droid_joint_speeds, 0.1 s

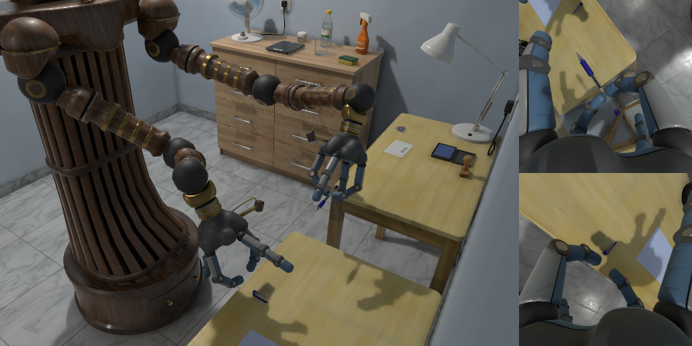R joints -41 55 67 103 -33 -91 49, 836 -272 47, 55 0 -84, 1 -100 0, 27, tips 0 -23 163, 146 0 158, 0 23 163, -146 0 158. L joints 12 73 -46 50 75 -93 32, 907 26 136, 3 -54 -84, -100 -6 0, 4, tips 0 12 162, 120 0 176, 0 -12 162, -115 0 177. Torso joints 149. Camera 1252 -838 794, -47 70 -54, 83 56 0

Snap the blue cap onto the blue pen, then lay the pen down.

[0.00, 0.00, 0.00, 0.00, 0.00, 0.00, 0.00, 0.86, 0.000, 0.000, 0.000, 0.000, 0.000, 0.000, 0.000, 0.000, 0.000, 0.000, 0.000, 0.000, -0.02, 0.06, 0.03, -0.09, 0.01, -0.03, -0.05, 1.00, 0.000, 0.000, 0.000, 0.000, 0.000, 0.000, 0.000, 0.000, 0.000, 0.000, 0.000, 0.000, 0.000]
